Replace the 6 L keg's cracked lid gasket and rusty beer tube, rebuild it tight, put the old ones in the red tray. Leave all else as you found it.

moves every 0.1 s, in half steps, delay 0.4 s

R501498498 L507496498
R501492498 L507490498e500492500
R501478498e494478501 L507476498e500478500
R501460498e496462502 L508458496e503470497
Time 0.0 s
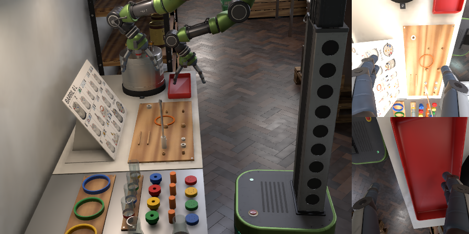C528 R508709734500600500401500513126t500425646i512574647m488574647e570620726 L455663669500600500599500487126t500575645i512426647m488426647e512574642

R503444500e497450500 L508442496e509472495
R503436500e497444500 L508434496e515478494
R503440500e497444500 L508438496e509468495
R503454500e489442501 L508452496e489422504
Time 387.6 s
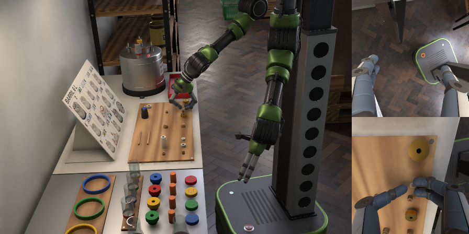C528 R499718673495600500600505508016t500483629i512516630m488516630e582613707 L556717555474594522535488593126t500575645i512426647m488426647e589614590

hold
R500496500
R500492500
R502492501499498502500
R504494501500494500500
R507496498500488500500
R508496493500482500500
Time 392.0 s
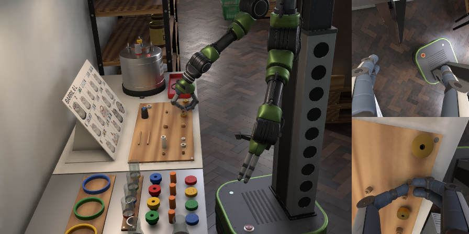C528 R501718671494600499597506524004t500489629i512510630m488510630e583613708 L556717555474594522535488593126t500575645i512426647m488426647e589614590

Rt500504498i500498499m500500499
Rt500505498m500500499
Rt500504498
Ri500497499
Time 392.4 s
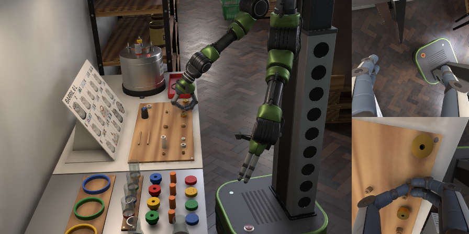C528 R501718671494600499597506524002t500489629i512510631m488506630e583613708 L556717555474594522535488593126t500575645i512426647m488426647e589614590

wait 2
R503500503
R503494503
R503488503
R502480501
R502476501
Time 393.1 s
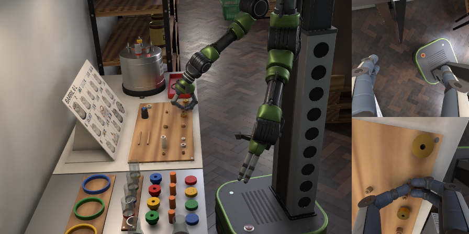C528 R501718671494600499597506524001t500490629i512510630m488506629e583613708 L556717555474594522535488593126t500575645i512426647m488426647e589614590

R502476501
R500482500t500503499i500495498
R500490500
hold
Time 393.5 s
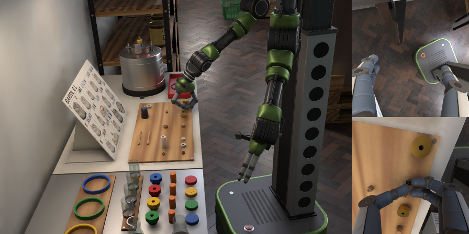C528 R501716671495600499597506524001t500490629i512511631m488506629e585613709 L556717555474594522535488593126t500575645i512426647m488426647e589614590

hold
hold
hold
hold
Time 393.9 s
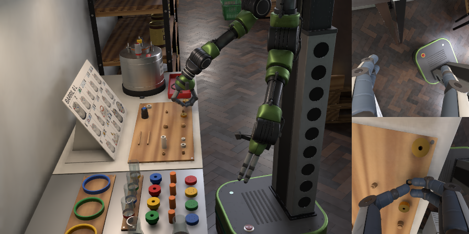C528 R501714671495600499597506524001t500490629i512511632m488506629e586612709 L556717555474594522535488593126t500575645i512426647m488426647e589614590

R502468501498504499500
R500434503498510499500
R497398510500518500500
R494380521500526500500i500494497
R488372534500534500500
R481372546500538500500
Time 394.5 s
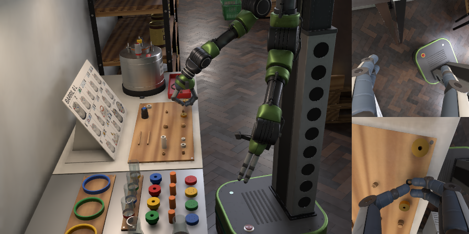C528 R501710671495600499597505522001t500490629i512511632m488506629e587612710 L556717555474594522535488593126t500575645i512426647m488426647e589614590

R475380557500544500500
R470388563500546500500
R469396567501548498500
R467402569501548498500
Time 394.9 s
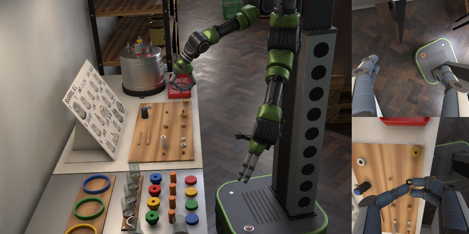C528 R500693675495600499600505508001t500490629i512511632m488506629e593611712 L556717555474594522535488593126t500575645i512426647m488426647e589614590

R466406570503548500500
R468410572502548501500
R466414570502548501500
R466420570500548500500
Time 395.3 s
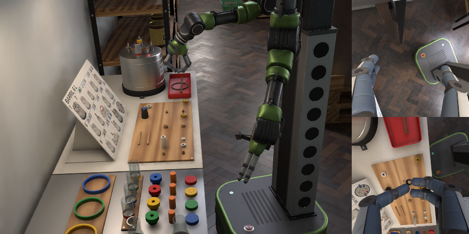C528 R494672686495600500598505479001t500490629i512511632m488506629e595610709 L556717555474594522535488593126t500575645i512426647m488426647e589614590

R465428572501548498500
R465436572501548498500
R464442573501548498500
R462448572501548498500
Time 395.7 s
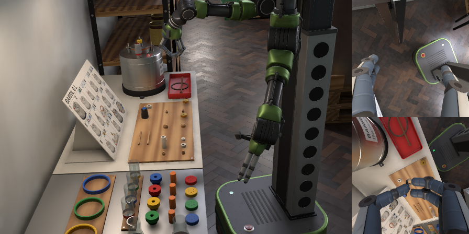C528 R488658697495600502589505454001t500490629i512511632m488506629e591612705 L556717555474594522535488593126t500575645i512426647m488426647e589614590

R462456572500548500500
R461464574502548501500
R461472574502548501500
R459476575503548500500
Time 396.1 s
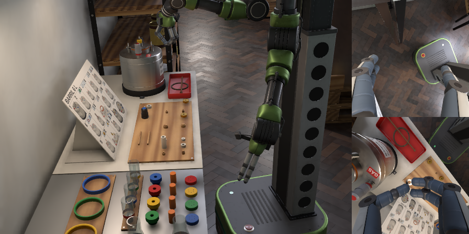C528 R482648709496600503573505432001t500490629i512510632m488506629e581614701 L556717555474594522535488593126t500575645i512426647m488426647e589614590

R459482572501548498500
R458486574500548500500
R458490574500548500500
R458492574500548500500
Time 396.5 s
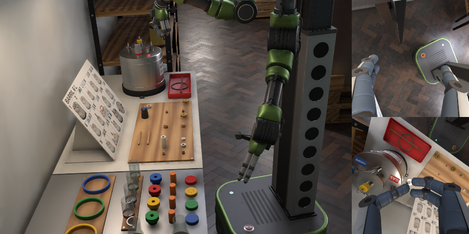C528 R475643721497600504552505415001t500490629i512510632m488506629e568614700 L556717555474594522535488593126t500575645i512426647m488426647e589614590

R459494572501548498500
R462502569501548498500
R469526557502548501500
R476552545502544501500
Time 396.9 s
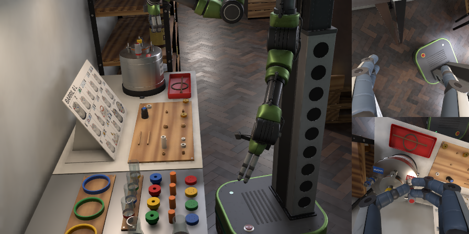C528 R469642731498600504530504405001t500490629i512510632m488506629e558614702 L556717555474594522535488593126t500575645i512426647m488426647e589614590

R487570526502532501500
R494576513500520500500
R499562504
R502544501500504500500
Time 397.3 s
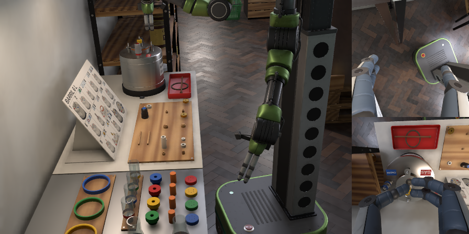C528 R462645743500600505500505400001t500490629i512510632m488506629e544611705 L556717555474594522535488593126t500575645i512426647m488426647e589614590

R503524500
hold
hold
hold
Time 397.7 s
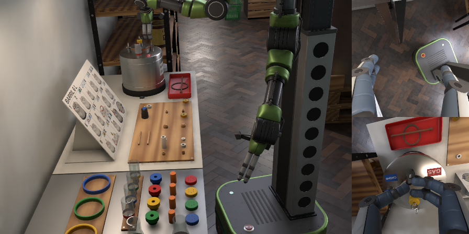C528 R461656744501600505492505400001t500490629i512510632m488506629e543611706 L556717555474594522535488593126t500575645i512426647m488426647e589614590

hold
hold
Rt500503499i500494496
hold
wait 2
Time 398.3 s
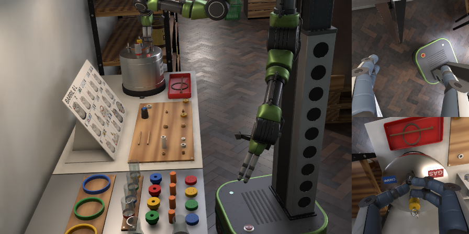C528 R461657744501600505491505400001t500490629i512510632m488506629e543611706 L556717555474594522535488593126t500575645i512426647m488426647e589614590

hold
R503498500
hold
hold
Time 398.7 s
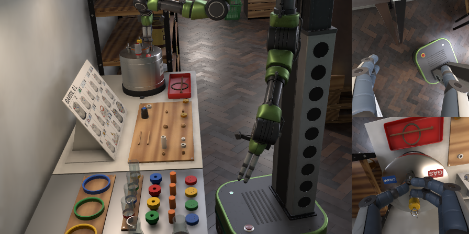C528 R461657744501600505491505400001t500489630i512510630m488506629e543611706 L556717555474594522535488593126t500575645i512426647m488426647e589614590

R503500497
hold
R503500497t500505497i500496498
R503500497
R501502498
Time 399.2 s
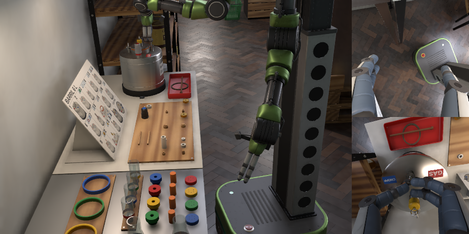C528 R461657744501600505491505400001t500489630i512509630m488506629e544611706 L556717555474594522535488593126t500575645i512426647m488426647e589614590

R503502500
R502504501
hold
hold
